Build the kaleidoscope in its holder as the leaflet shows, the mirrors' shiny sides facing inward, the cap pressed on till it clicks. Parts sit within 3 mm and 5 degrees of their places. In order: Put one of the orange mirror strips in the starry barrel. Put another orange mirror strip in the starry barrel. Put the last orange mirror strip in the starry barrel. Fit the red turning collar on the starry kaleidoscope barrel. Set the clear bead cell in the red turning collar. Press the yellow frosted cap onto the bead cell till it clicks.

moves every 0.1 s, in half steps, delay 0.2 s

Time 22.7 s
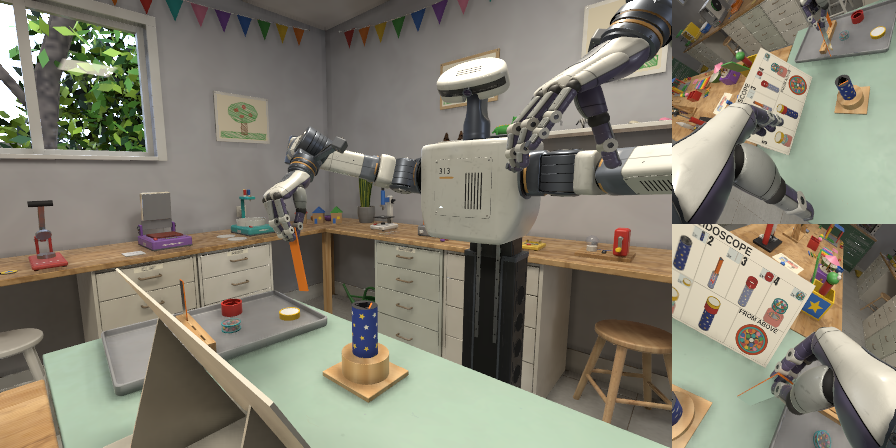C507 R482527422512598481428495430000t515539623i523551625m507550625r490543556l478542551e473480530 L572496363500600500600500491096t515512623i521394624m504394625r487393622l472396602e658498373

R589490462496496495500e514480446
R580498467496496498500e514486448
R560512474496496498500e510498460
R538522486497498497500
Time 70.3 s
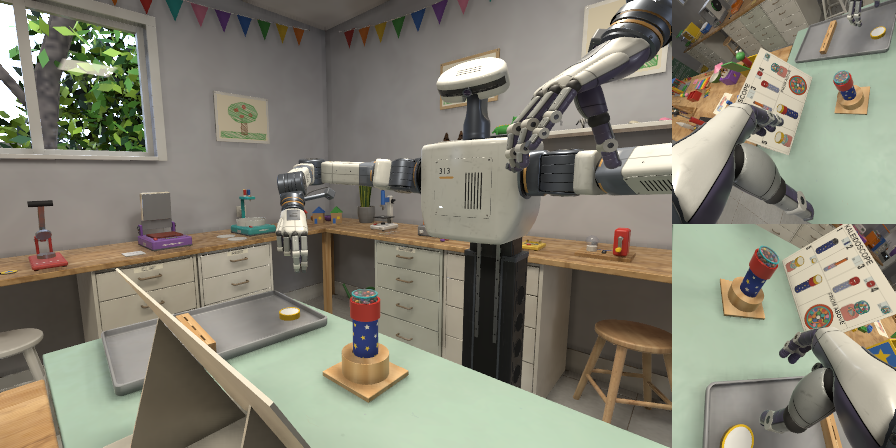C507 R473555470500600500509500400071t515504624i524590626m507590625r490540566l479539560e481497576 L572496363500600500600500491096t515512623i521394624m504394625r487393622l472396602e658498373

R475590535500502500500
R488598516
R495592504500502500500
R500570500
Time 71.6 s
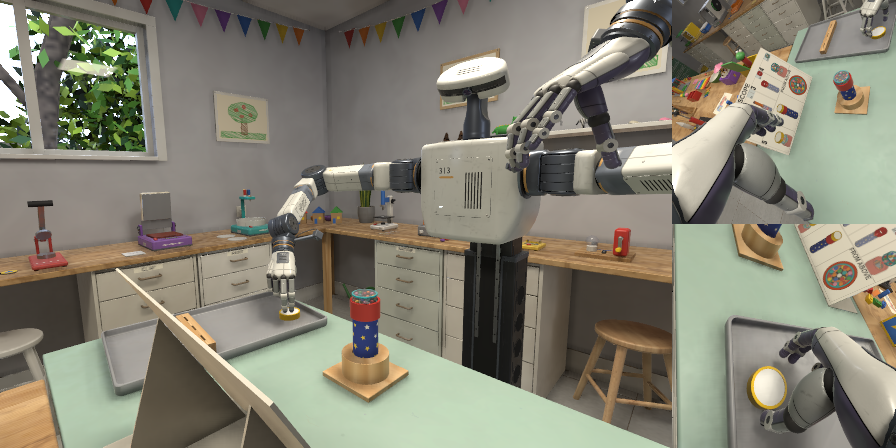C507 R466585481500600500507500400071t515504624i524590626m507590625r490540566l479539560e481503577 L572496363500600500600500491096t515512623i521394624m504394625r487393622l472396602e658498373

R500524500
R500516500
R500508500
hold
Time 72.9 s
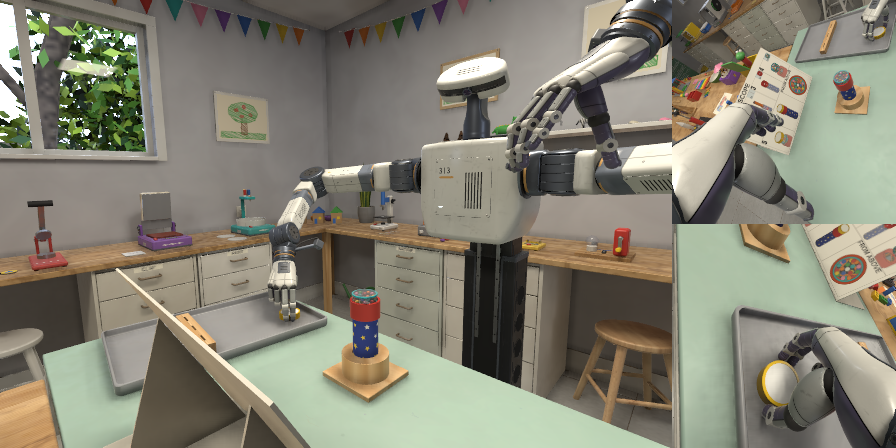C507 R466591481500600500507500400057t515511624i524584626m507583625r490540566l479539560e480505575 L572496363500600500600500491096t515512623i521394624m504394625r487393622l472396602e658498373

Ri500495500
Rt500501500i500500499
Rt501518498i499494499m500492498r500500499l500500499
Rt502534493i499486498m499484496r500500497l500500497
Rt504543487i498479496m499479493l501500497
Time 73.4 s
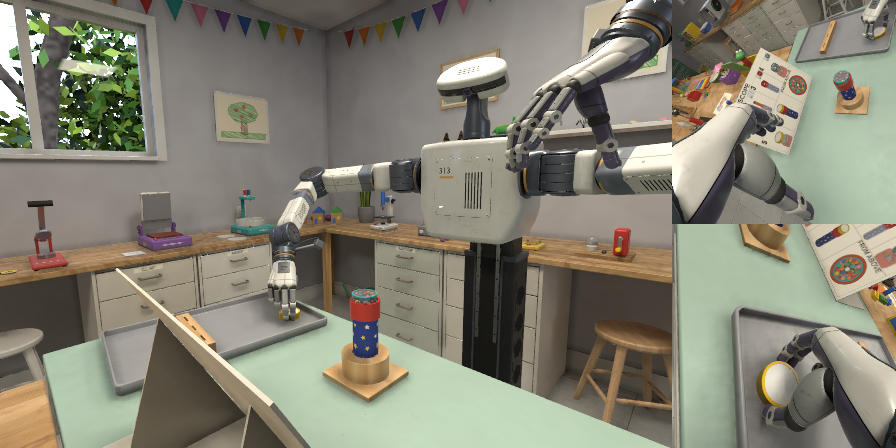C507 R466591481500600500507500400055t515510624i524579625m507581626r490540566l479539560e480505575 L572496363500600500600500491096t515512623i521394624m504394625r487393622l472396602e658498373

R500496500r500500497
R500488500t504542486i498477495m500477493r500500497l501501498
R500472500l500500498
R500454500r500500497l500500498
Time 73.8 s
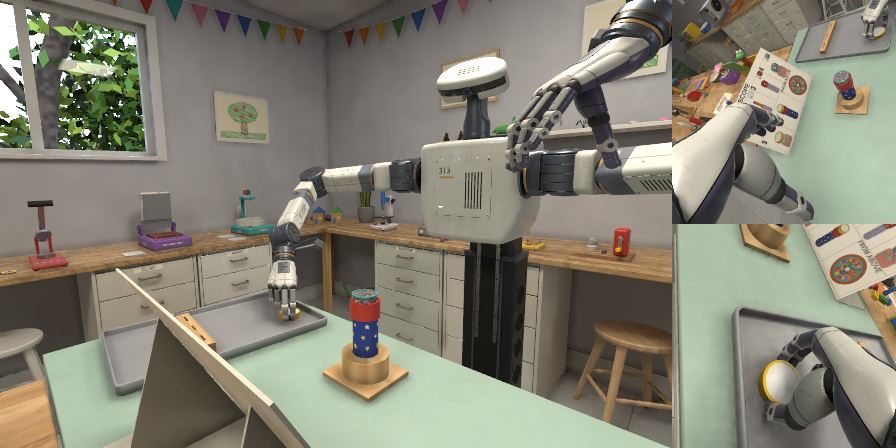C507 R466591481500600500507500400049t515515624i523579625m506580625r490540562l479539556e481505576 L572496363500600500600500491096t515512623i521394624m504394625r487393622l472396602e658498373

R500434497l500500498e506480516
R505416493r500501497l500501498e507478515
R513408481502500499500e507478508
R522410465l500501498
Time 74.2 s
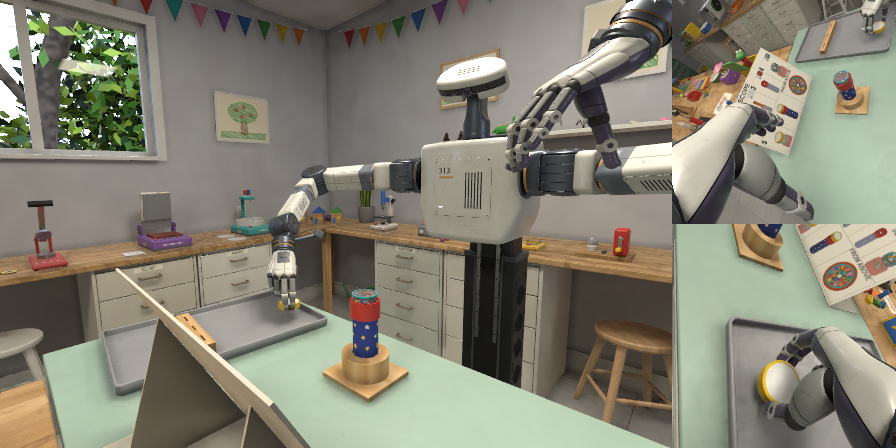C507 R466582481500600500507500400049t515515624i524579625m507580625r490540559l479540554e482502578 L572496363500600500600500491096t515512623i521394624m504394625r487393622l472396602e658498373

R535424446r500501499
R546442428
R553456417
R556468412r499501499l500501499e469472421
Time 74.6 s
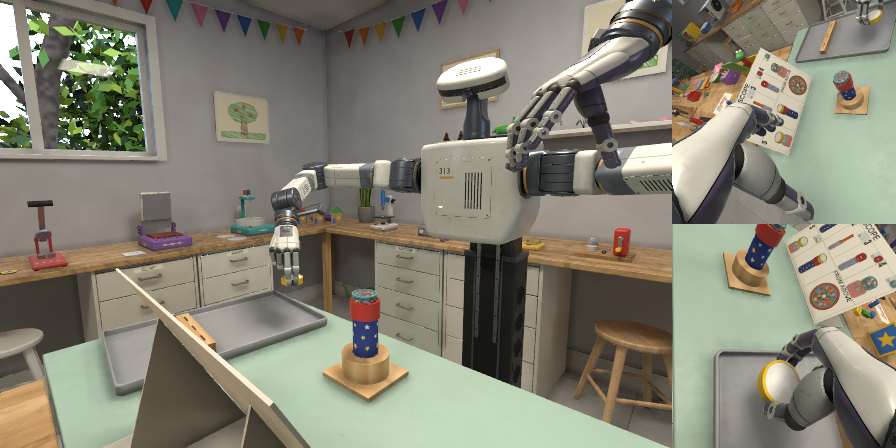C507 R472562472500600500507500400049t515515624i524579625m507580625r490541557l478541551e480497574 L572496363500600500600500491096t515512623i521394624m504394625r487393622l472396602e658498373

R556472412
R559474412
R559476412
R556474412e487474403
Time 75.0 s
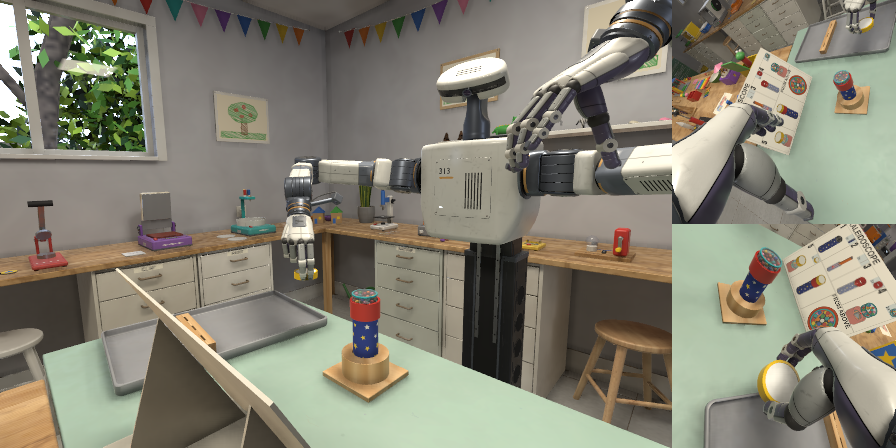C507 R482556456500600500507500400049t515515624i524579625m507580625r490542556l478542551e475493561 L572496363500600500600500491096t515512623i521394624m504394625r487393622l472396602e658498373

R557474410e494468399
R556474412
R557474413
R557474413
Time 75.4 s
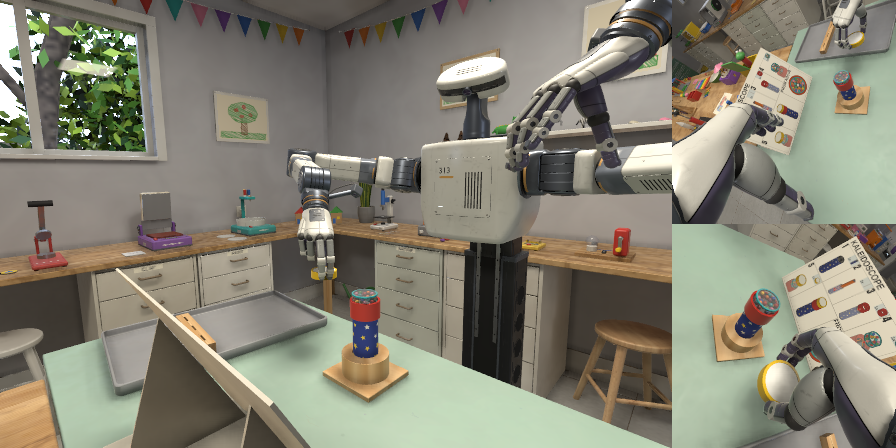C507 R494550437500600501507501400049t515515624i524579625m507580625r490542556l478542551e472487540 L572496363500600500600500491096t515512623i521394624m504394625r487393622l472396602e658498373

R553480417
R549486423e522482415
R541498438
R527512458
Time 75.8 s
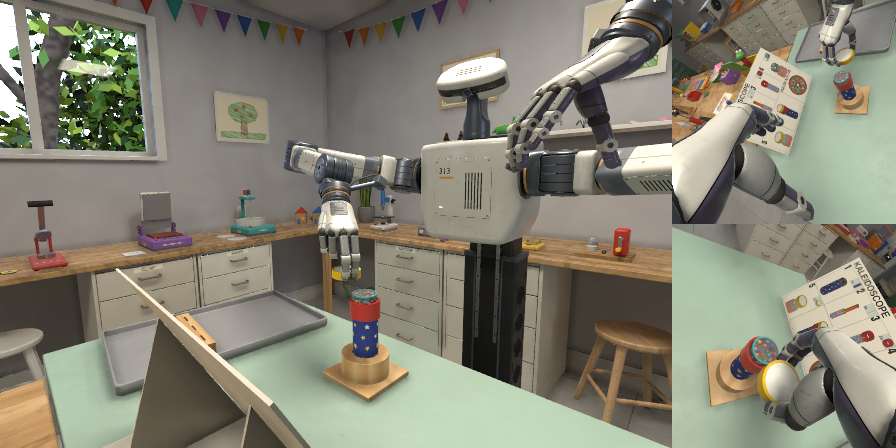C507 R506545419500600501507501400049t515515624i524579625m507580625r490542556l478542551e474484519 L572496363500600500600500491096t515512623i521394624m504394625r487393622l472396602e658498373

R514520477
R505516490
R502510499
hold
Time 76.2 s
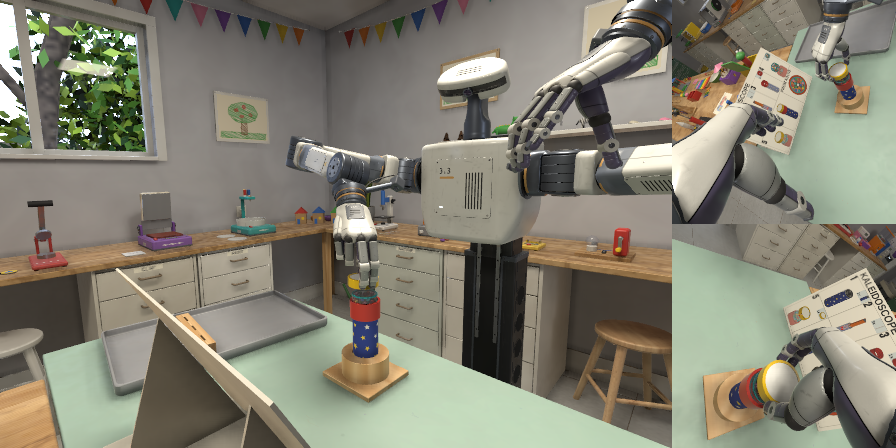C507 R512547409500600501507501400049t515515624i524579625m507580625r490542556l478542551e477484507 L572496363500600500600500491096t515512623i521394624m504394625r487393622l472396602e658498373

hold
hold
R500502503
R501506504502500499500
R502508506
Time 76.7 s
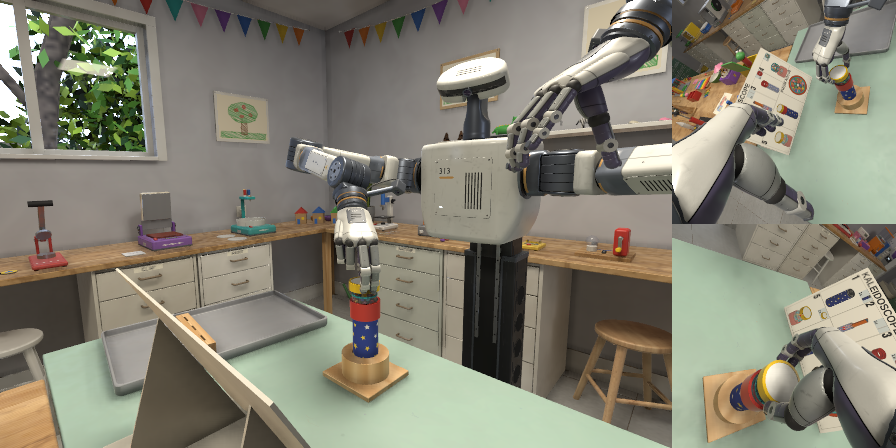C507 R512548409500600500507500400049t515515624i524579625m507580625r490542556l478542551e477484507 L572496363500600500600500491096t515512623i521394624m504394625r487393622l472396602e658498373

R501510504502500499500
R498510501
R499510498
R500510500
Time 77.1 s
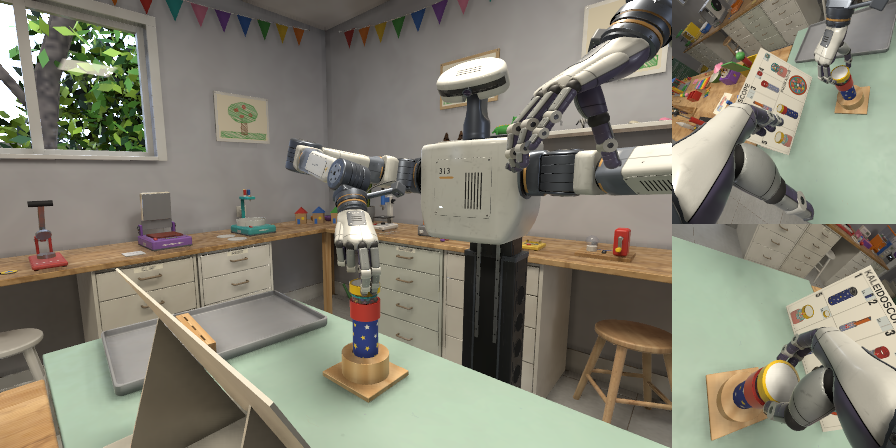C507 R513550410501600501507501400049t515515624i524579625m507580625r490542556l478542551e477485508 L572496363500600500600500491096t515512623i521394624m504394625r487393622l472396602e658498373

R500512500
R500512500
R500512500
R500510500
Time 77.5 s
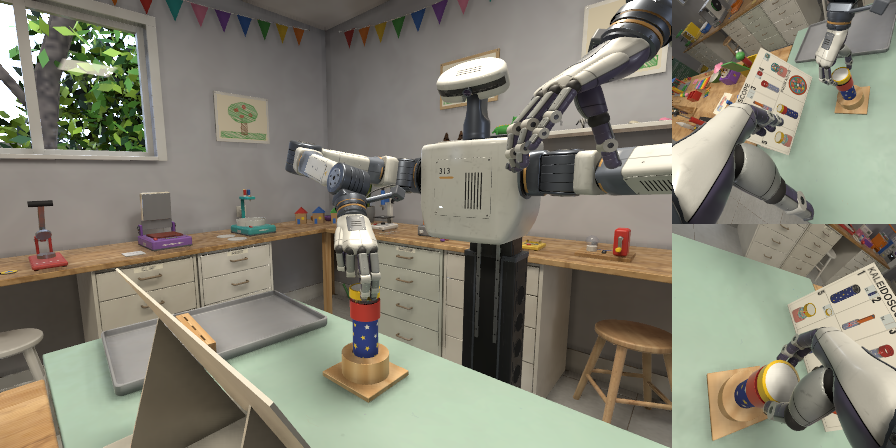C507 R512552410501600501507501400049t515515624i524579625m507580625r490542556l478542551e477486507 L572496363500600500600500491096t515512623i521394624m504394625r487393622l472396602e658498373

R500506500
hold
hold
R500510500
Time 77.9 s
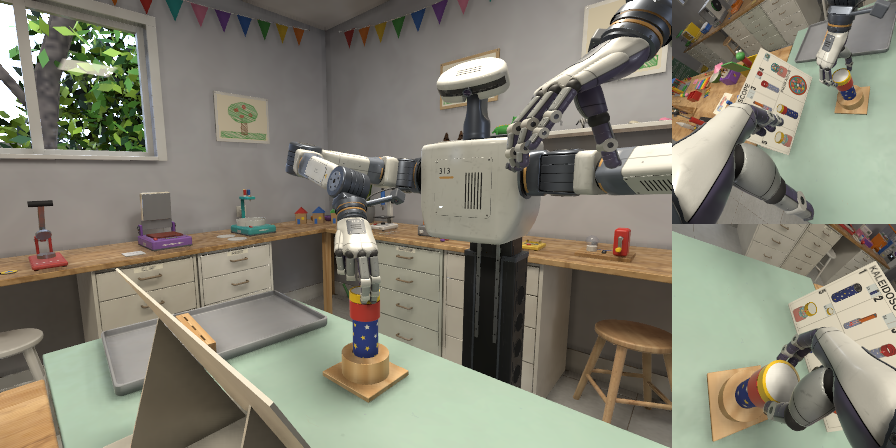C507 R513553409501600501507501400049t515515624i524579625m507580625r490542556l478542551e477487507 L572496363500600500600500491096t515512623i521394624m504394625r487393622l472396602e658498373

R500514500
R500520500
R500526500t505543486m499477494r500501500
R498528501
R498532501
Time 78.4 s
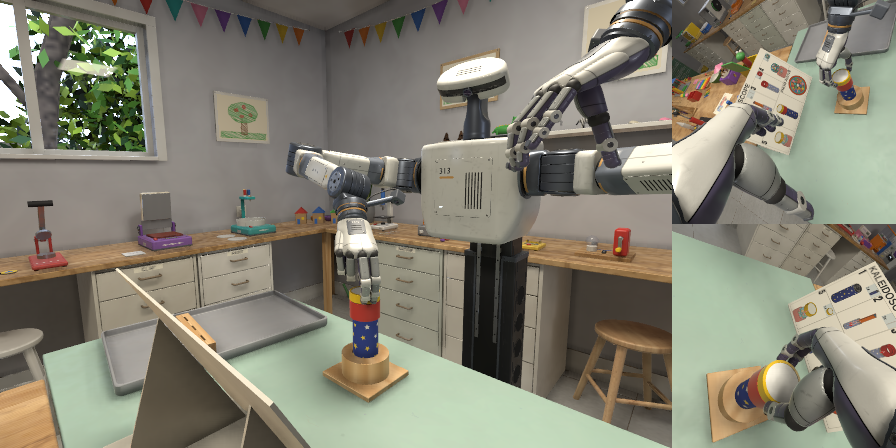C507 R513554409501600500507500400049t515515624i524578625m507580625r490542556l478542551e477488507 L572496363500600500600500491096t515512623i521394624m504394625r487393622l472396602e658498373

R498534501
hold
hold
R497528503
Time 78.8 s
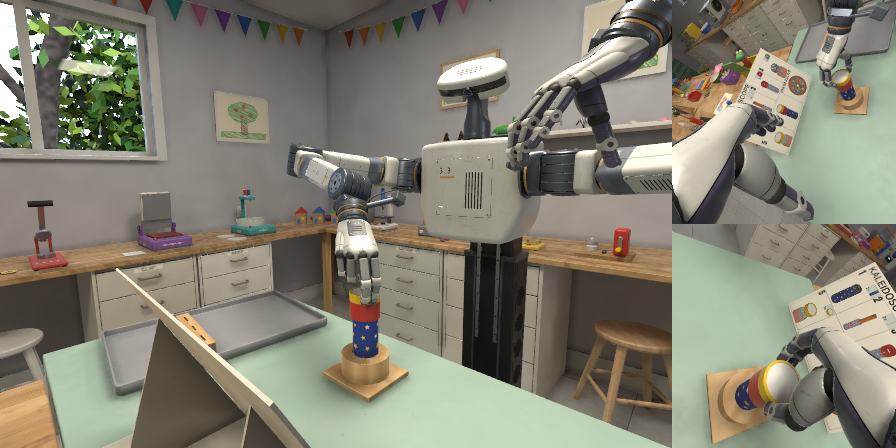C507 R513554409501600499507499400049t515514624i524578625m506579625r490543556l478542551e477488507 L572496363500600499600500491096t515512623i521394624m504394625r487393622l472396602e658498373

R497514503
R498500501e501488502
R498500501
R500500503
hold
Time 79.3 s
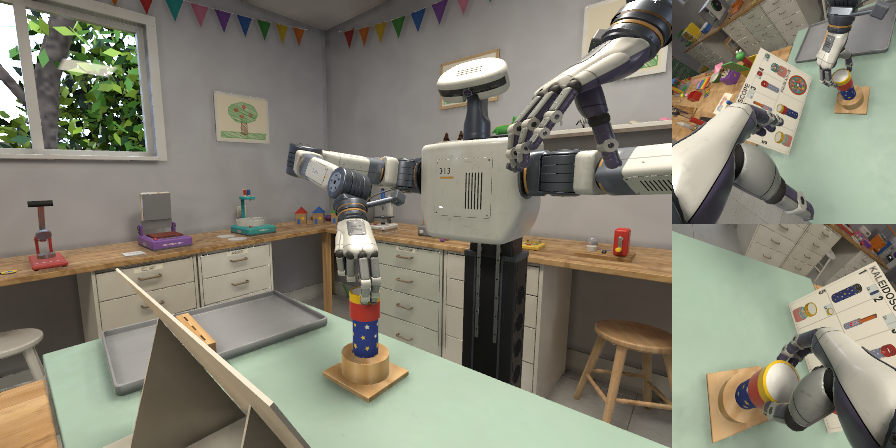C507 R513554409501600501507501400049t516514624i524578625m506579625r490543556l478542551e477487507 L572496363500600500600500491096t515512623i521394624m504394625r487393622l472396602e658498373

Rt503543486m499478493
Rt502537490i498481497m499481495
Rt501516497i499492499m500492498
R500498500t500499500i500501500m501500500
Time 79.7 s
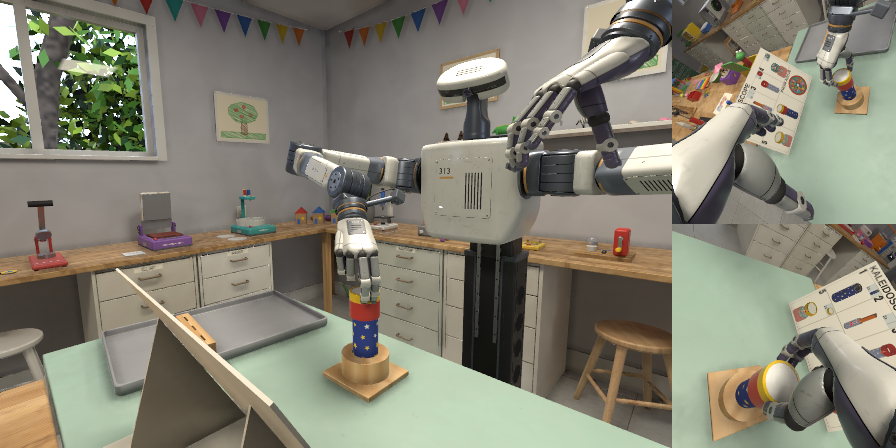C507 R513554410501600501507501400049t516514624i524578625m506579625r490543556l478542551e477487507 L572496363500600500600500491096t515512623i521394624m504394625r487393622l472396602e658498373

R500486500t500497500i500503500m501503500
R500470500t500496500i500504500m500504500
R499444508t500486499i500514500m500514500r500499504l500498503
R497422521t500488500i500511500l500499503
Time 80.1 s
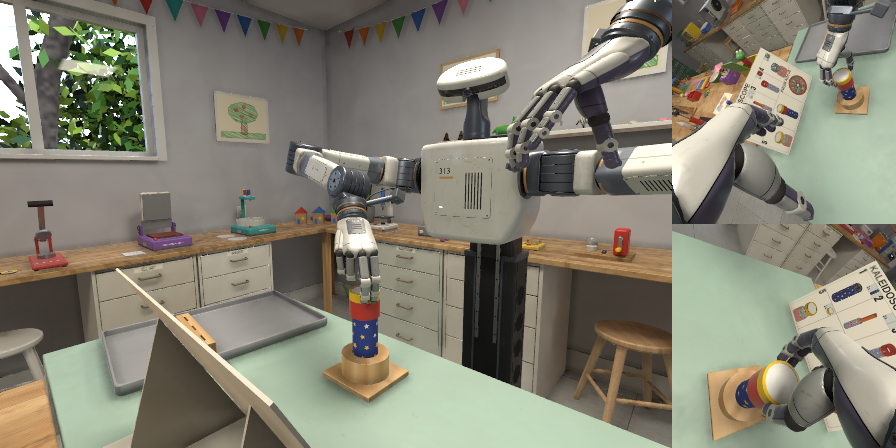C507 R513552409501600501507501400055t516511624i524581625m507582625r490543556l478542551e477485508 L572496363500600500600500491096t515512623i521394624m504394625r487393622l472396602e658498373

R492426549t500494500i500506500m500506500r500497504l501498506
R487446580m500499500r500499505l501499504e487470580
R483462597t499502500r500499505l500500503
R483470597r500500504l500500502
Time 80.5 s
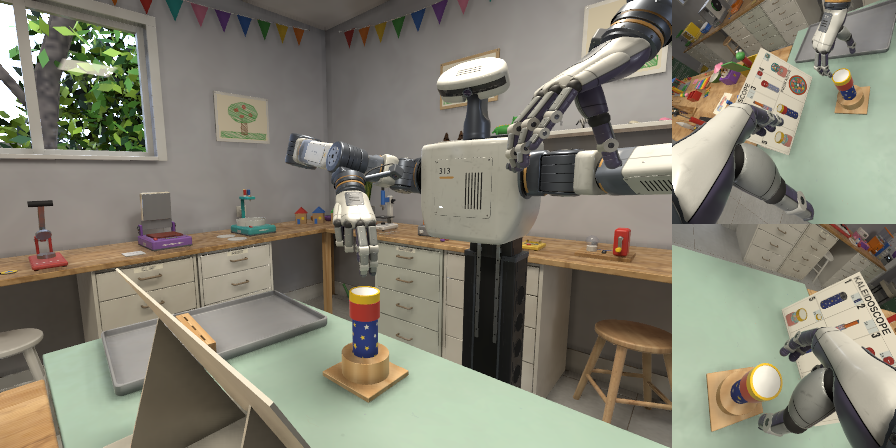C507 R512539414501600501507501400078t516500624i524592625m507594625r490541560l478540554e476480514 L572496363500600500600500491096t515512623i521394624m504394625r487393622l472396602e658498373

R488480574
R491488550
R495494525r500500501l501500501
hold
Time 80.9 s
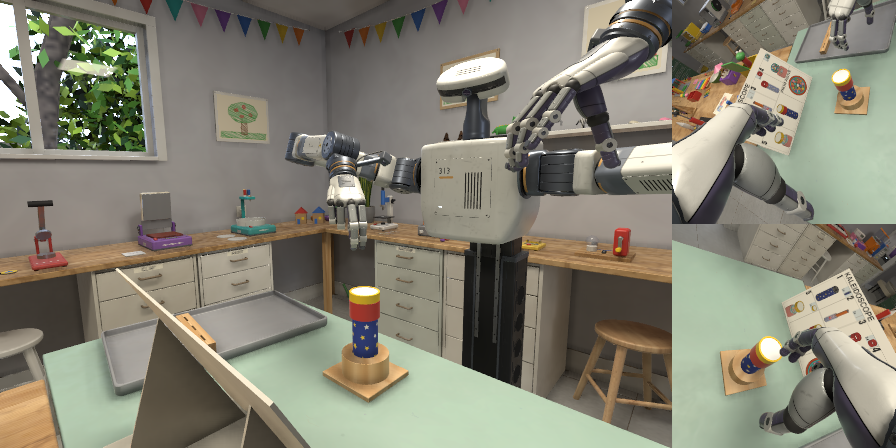C507 R509532435501600500507500400075t515501624i524592625m507592625r490540565l478540558e474478536 L572496363500600500600500491096t515512623i521394624m504394625r487393622l472396602e658498373

hold
R500500500l500499501
hold
hold
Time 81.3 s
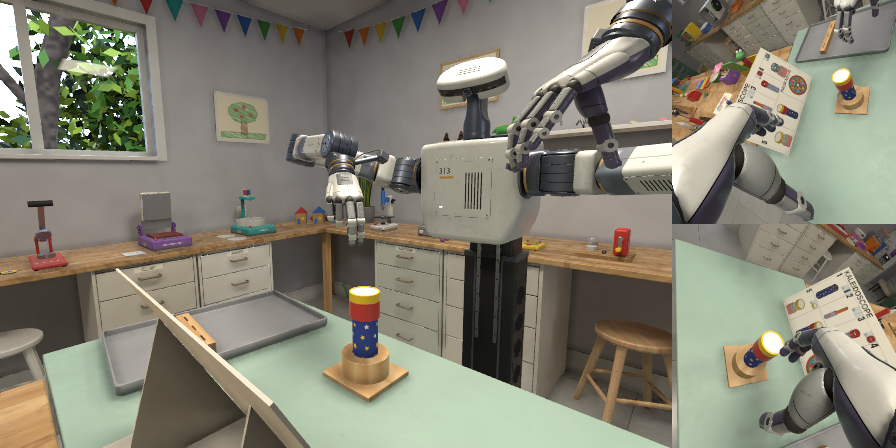C507 R508531437501600501507501400075t515502624i524592625m507592625r490540566l479540559e474478537 L572496363500600500600500491096t515512623i521394624m504394625r487393622l472396602e658498373

hold
hold
hold
hold
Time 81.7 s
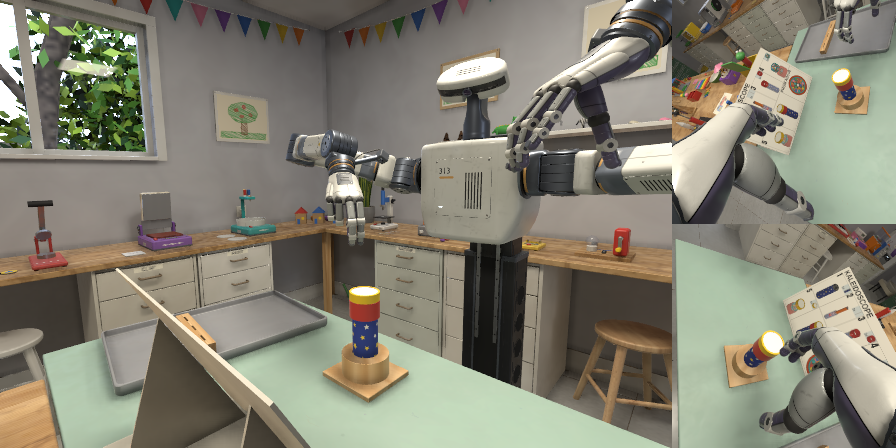C507 R508531437501600501507501400075t515502624i524592625m507592625r490540566l478539560e474478537 L572496363500600500600500491096t515512623i521394624m504394625r487393622l472396602e658498373

hold
hold
hold
hold
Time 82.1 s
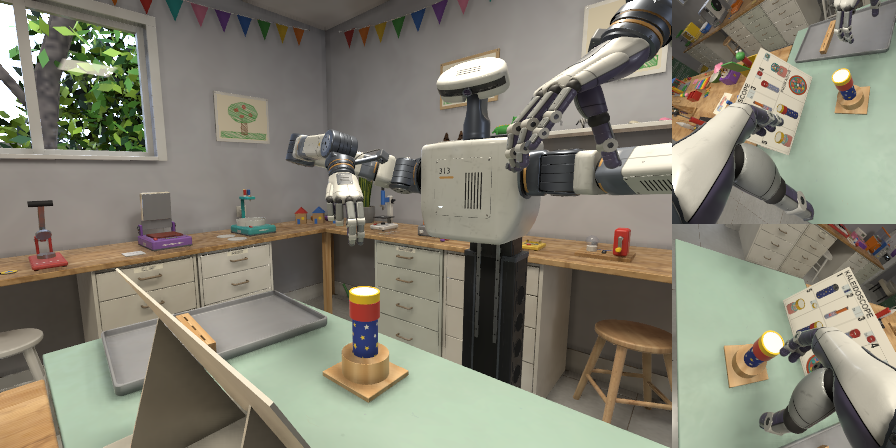C507 R508531437501600501507501400075t515502624i524592625m507592625r490540566l478539560e474478537 L572496363500600500600500491096t515512623i521394624m504394625r487393622l472396602e658498373

done
